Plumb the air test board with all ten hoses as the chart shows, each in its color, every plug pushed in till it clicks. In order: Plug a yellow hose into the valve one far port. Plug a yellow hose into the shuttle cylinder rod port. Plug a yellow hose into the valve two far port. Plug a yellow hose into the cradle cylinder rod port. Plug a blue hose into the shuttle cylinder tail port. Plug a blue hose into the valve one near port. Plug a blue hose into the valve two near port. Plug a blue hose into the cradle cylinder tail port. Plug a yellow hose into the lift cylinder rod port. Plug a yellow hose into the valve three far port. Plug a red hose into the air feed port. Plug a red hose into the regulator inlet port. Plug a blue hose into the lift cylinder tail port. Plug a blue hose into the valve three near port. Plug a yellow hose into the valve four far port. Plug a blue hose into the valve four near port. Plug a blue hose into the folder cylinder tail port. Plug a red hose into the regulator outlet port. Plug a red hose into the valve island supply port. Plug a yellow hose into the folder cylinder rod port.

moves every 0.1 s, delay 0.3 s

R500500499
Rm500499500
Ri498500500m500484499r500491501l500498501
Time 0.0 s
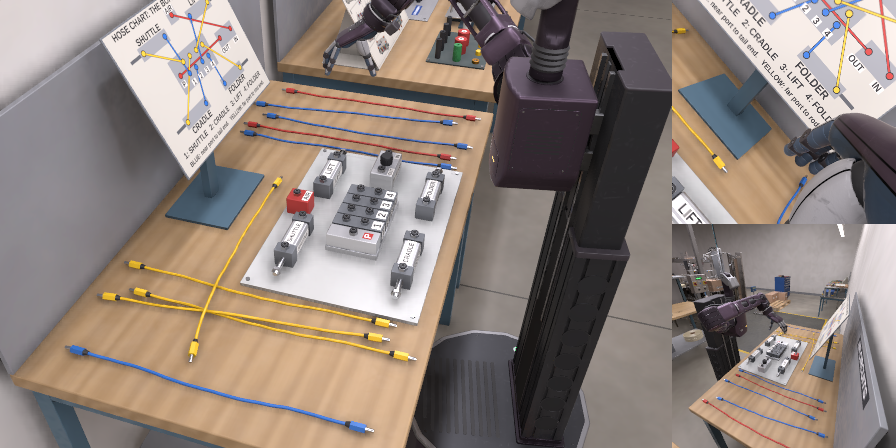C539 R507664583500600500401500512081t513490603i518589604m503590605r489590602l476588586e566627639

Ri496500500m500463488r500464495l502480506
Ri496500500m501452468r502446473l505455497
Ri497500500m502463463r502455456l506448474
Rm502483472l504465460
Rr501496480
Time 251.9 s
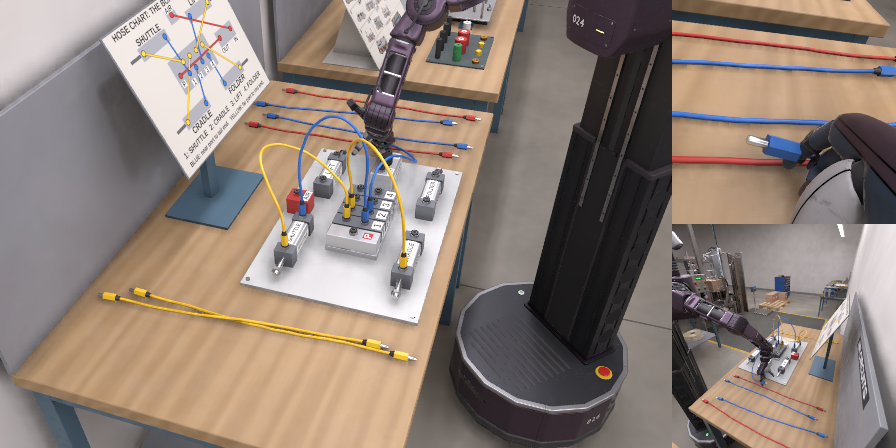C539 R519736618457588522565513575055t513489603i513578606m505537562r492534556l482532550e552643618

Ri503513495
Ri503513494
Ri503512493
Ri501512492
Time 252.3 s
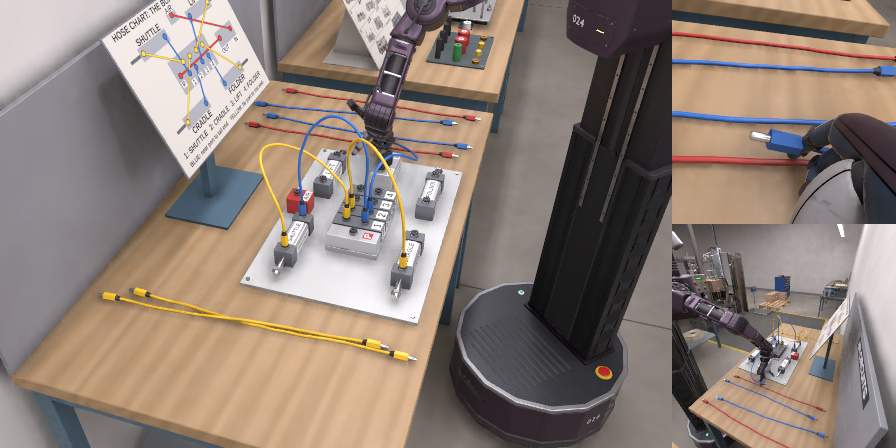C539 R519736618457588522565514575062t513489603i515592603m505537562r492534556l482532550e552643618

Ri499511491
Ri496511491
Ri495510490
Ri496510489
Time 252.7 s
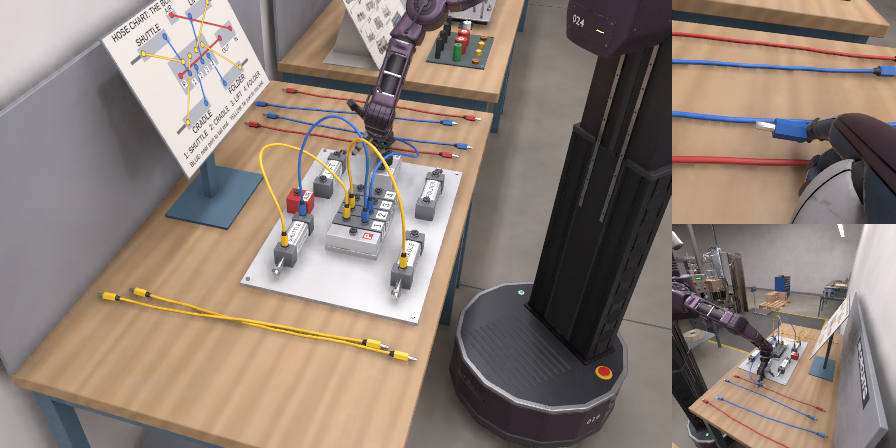C539 R519736618457587522565514575070t513490603i517607594m505537562r492534556l482532550e552643618

Ri498508490
Ri502505494
Ri506500500
Ri507497504
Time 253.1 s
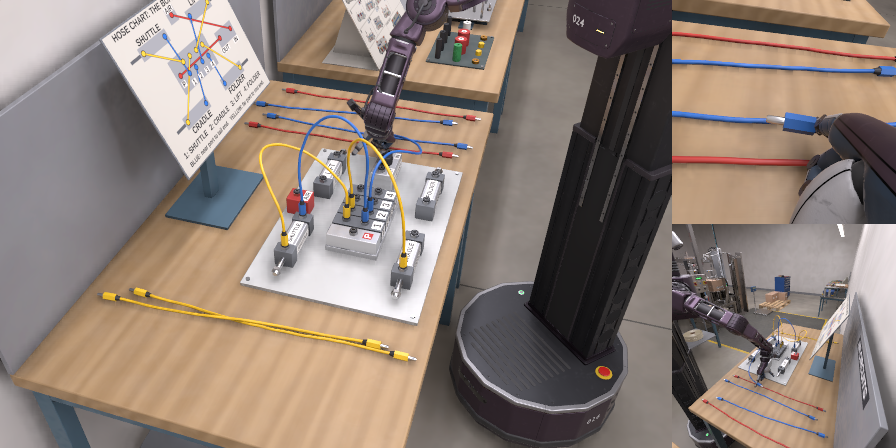C539 R519736618457587522565514575075t513490603i512618583m505537562r492534556l482532550e552643618

Ri505498503
hold
hold
hold
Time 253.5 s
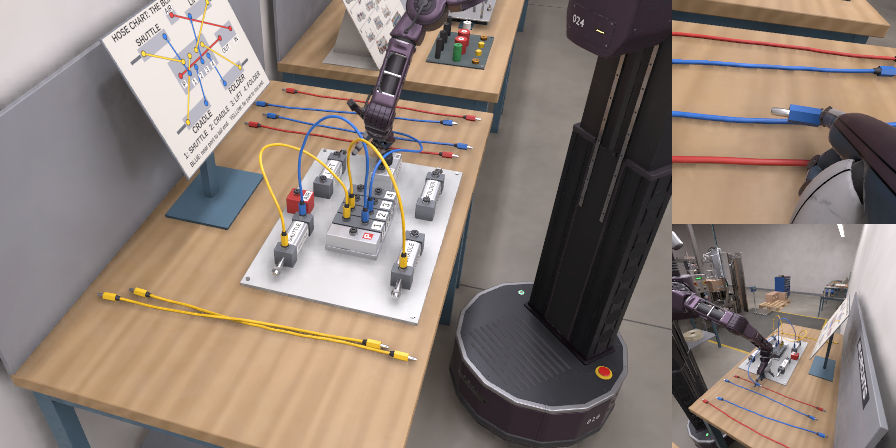C539 R519736618457587522565514575076t513490603i517620582m505537562r492534556l482532550e552643618

hold
hold
R501493500
R501487500
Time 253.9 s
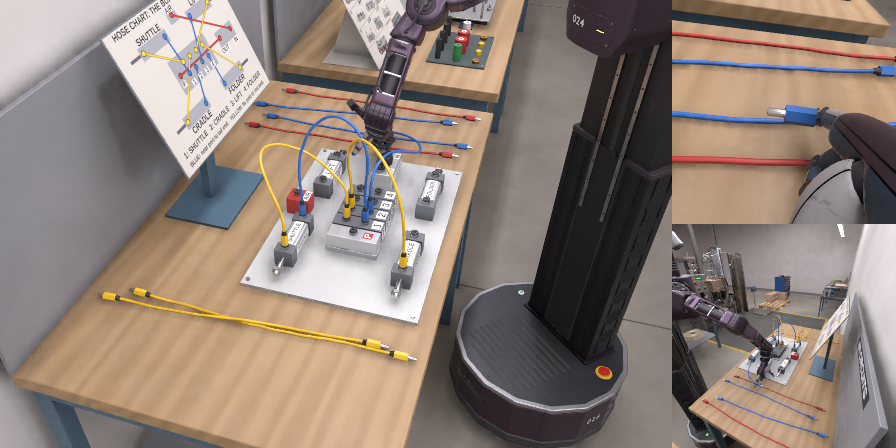C539 R519736618457587522565514575076t513490603i518619583m505537562r492534556l482532550e552643618

R501489499
hold
hold
hold
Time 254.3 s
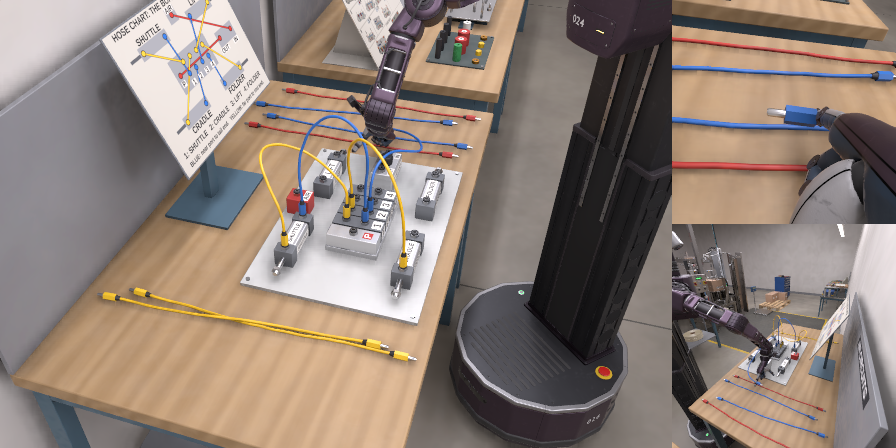C539 R519733618457587522565514575076t513490603i519619583m505537562r492534556l482532550e551640620

hold
Ri504494506m500497502
Ri503494507m500500505
Rm499503507
Rm499503508
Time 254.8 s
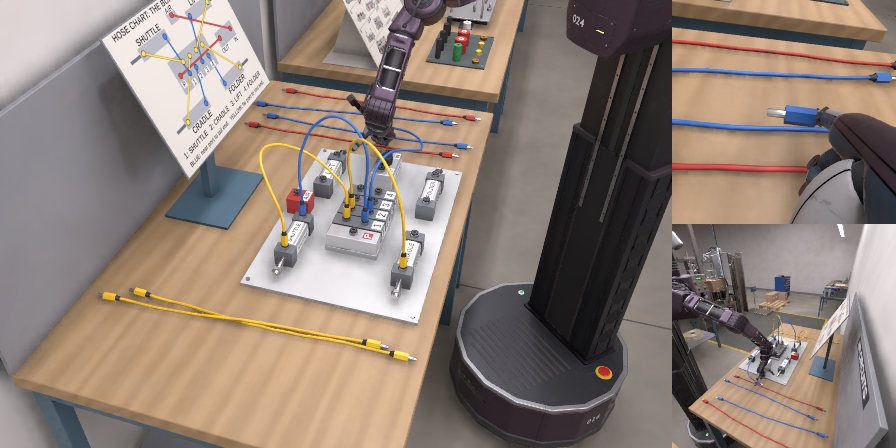C539 R519733618457587522565514575075t513490603i519618584m505536562r492534556l482532550e551640620

Rm499504508
Rm500504507
Rm500505507
Rm500506507
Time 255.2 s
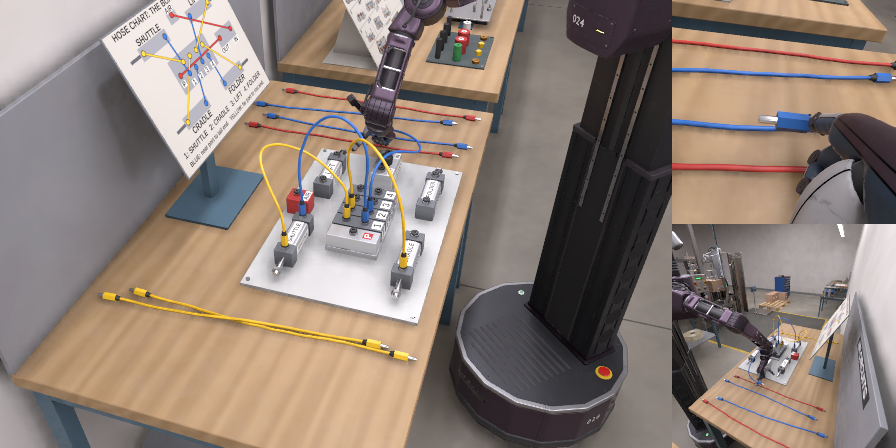C539 R519733618457587522565514575074t513490603i521613589m504538572r492534556l482532550e551640620

Rm500506507
Rm500507507
Rm500507506
Rm500508506
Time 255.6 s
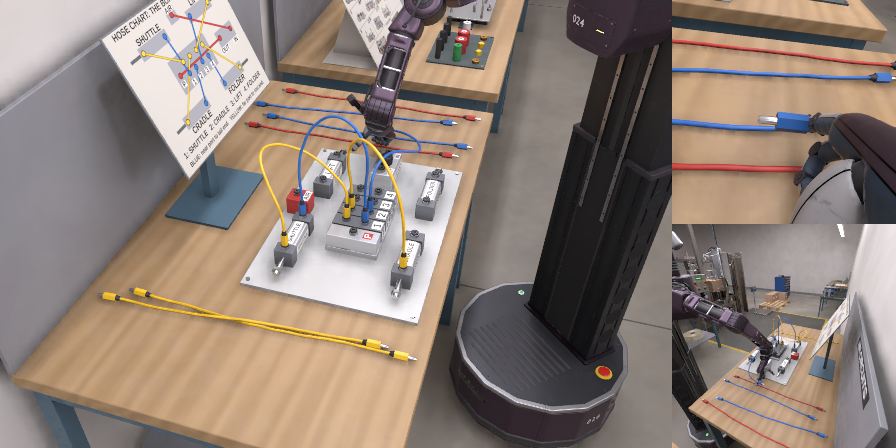C539 R519733618457587522565514575077t513490603i521613590m504545580r492534556l482532550e551640620

Rm500508506
Rm500494501
Rm500500503
Rm500510505
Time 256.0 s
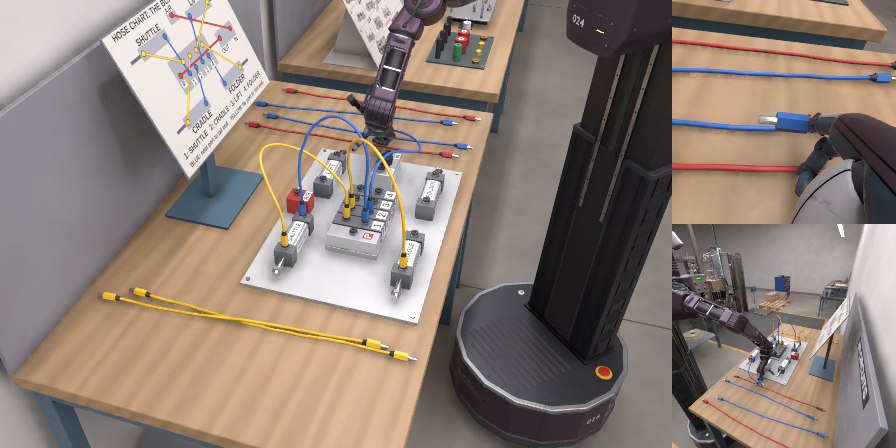C539 R519733618457587522565514575081t513490603i521613590m504554588r492534556l482532550e551640620

Rm500510505
Rm500510504
Rm500511503
Rm500511503
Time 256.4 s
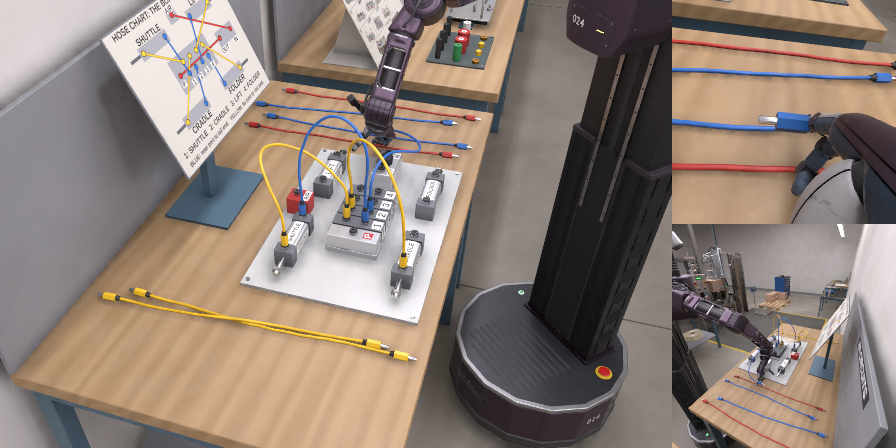C539 R519733618457587522565514575081t513490603i521613590m504560594r492534556l482532550e551640620

Rm500511502
Rm500512501
Rm500512501
Rm500512500
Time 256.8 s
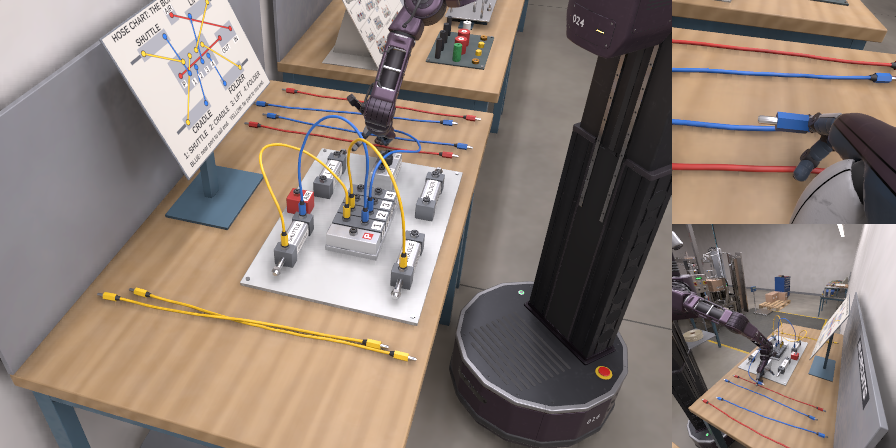C539 R519733618457587522565514575081t513490603i521613590m504572597r492534556l482532550e551640620

Rm500512499
Rm500513498
Rm500506500
Rm499497504
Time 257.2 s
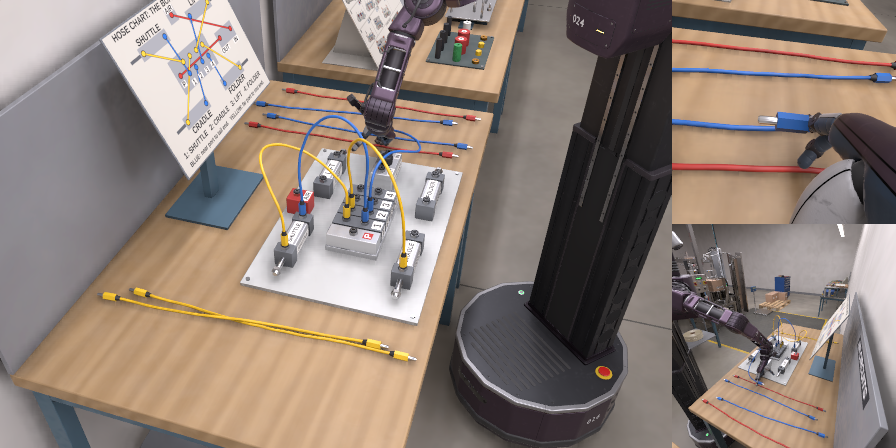C539 R519733618457587522565514575081t513490603i521613589m504586598r492534556l482532550e551640620

Rm499503501
Ri500499501m500510498
Rm500513497
Rm500511497
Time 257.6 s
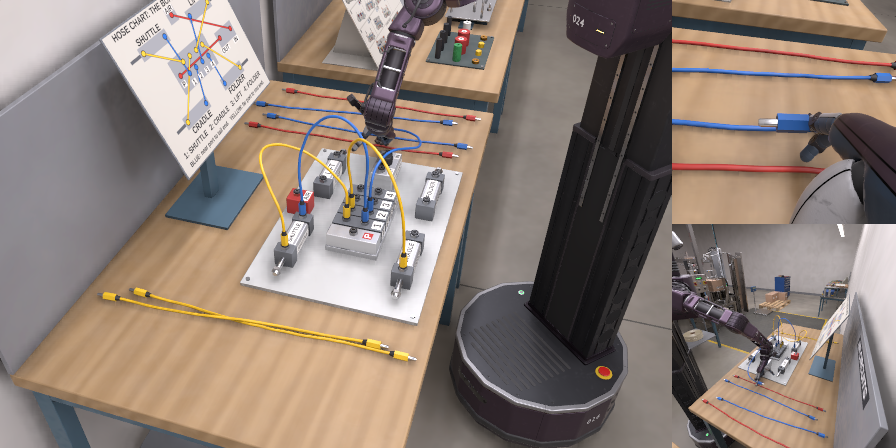C539 R519733618457587522565514575081t513490603i521613589m503590600r492534556l482532550e551640620

Rm500508498
Rm500508498
Rm500507498
Rm500507498
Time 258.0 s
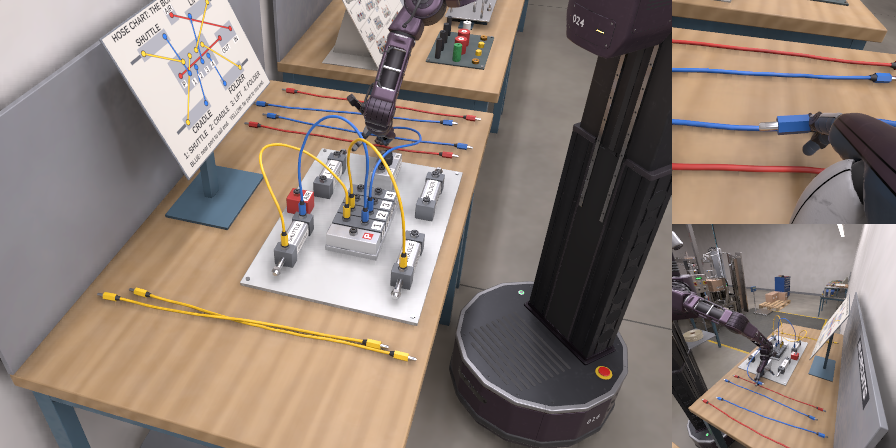C539 R519733618457587522565514575081t513490603i521615588m504600598r492534556l482532550e551640620

Rm500507497
Rm500507497
Rm500507497
Rm500507497
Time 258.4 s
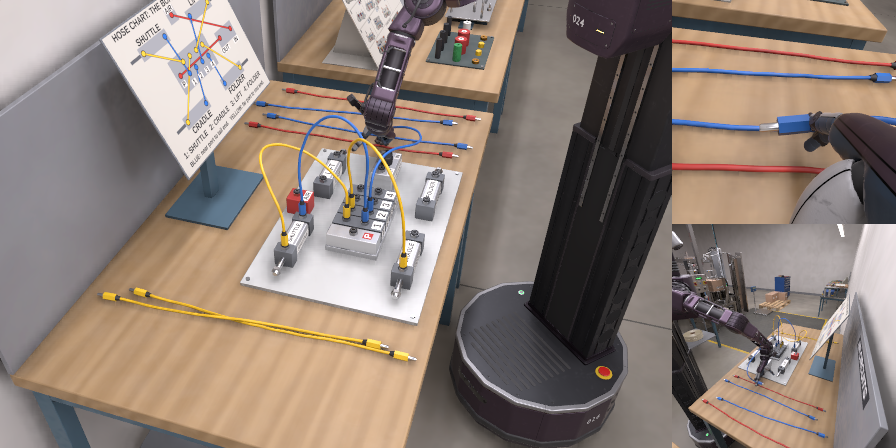C539 R519733618457587522565514575081t513490603i521615588m504605598r492534556l482532550e551640620

Rm500507497
Rm500507497
hold
Ri499493506m500502499r500500502
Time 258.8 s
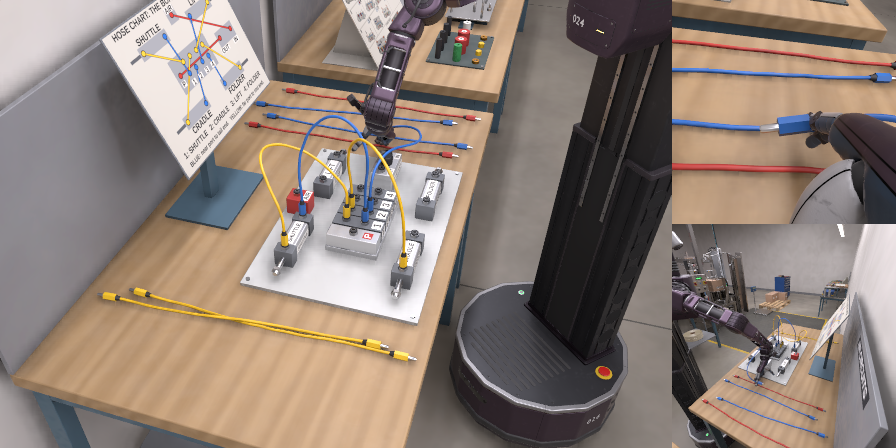C539 R519733618457587522565514575081t513490603i521615588m504610597r492534556l482532550e551640620

Ri498485511m500494503r500497512l501498507
Ri497481513m499485507r498513537l500503526
Ri497481512m500482507r497543545l497526540
Ri498488507m500485505r497556533l493553530
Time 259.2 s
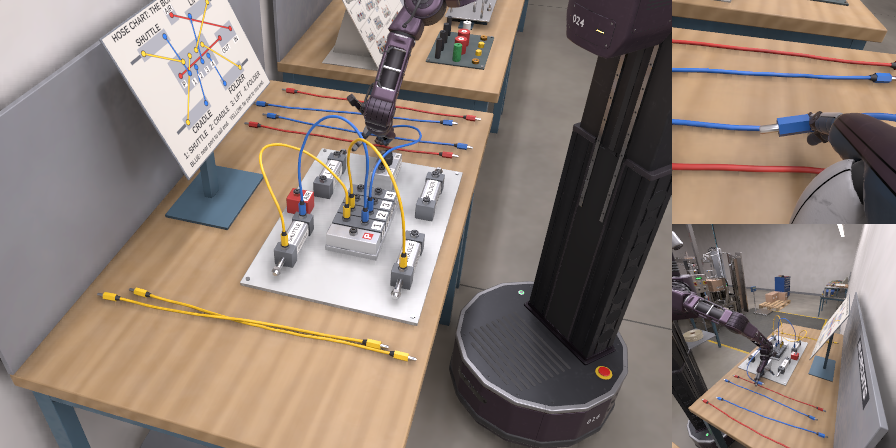C539 R519733618457587522565514575081t513490603i521612591m504609598r492532559l482532551e551640620

Ri498490504m501490502r500541512l492549512
Ri498492503m501494501r501519499l496533495
Ri498493502r501509498l500512494
Rl501506497
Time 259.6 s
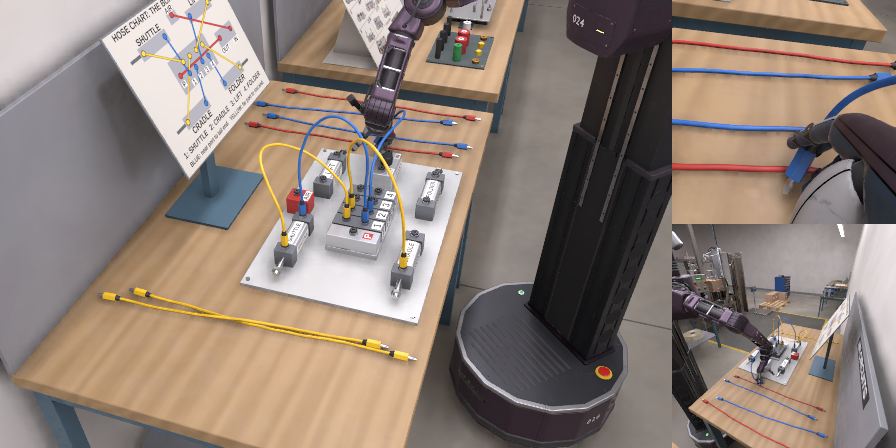C539 R519733618457587522565513575081t513490603i519593603m503591605r489581604l476576591e551640619

Ri499498501l501505497
hold
R501499500i499500500
Rm501500500
